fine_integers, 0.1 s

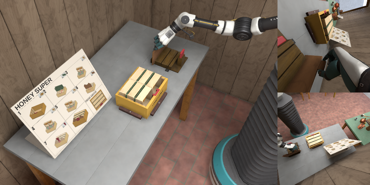R 635 -502 127, 50 -36 -79, 59 81 1, 20, tips 15 22 124, 15 70 125, 7 44 69, -10 40 61, -21 39 56. Base. Camera 898 726 1163, -8 -65 -76, -99 12 0
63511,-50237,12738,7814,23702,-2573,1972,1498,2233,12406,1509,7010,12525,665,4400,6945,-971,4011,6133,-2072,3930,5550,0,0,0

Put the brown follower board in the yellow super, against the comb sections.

63523,-50230,12744,7813,23700,-2574,478,1728,4547,11802,1805,4783,11913,664,4400,6695,-973,4013,5876,-2077,3925,5376,15,12,0
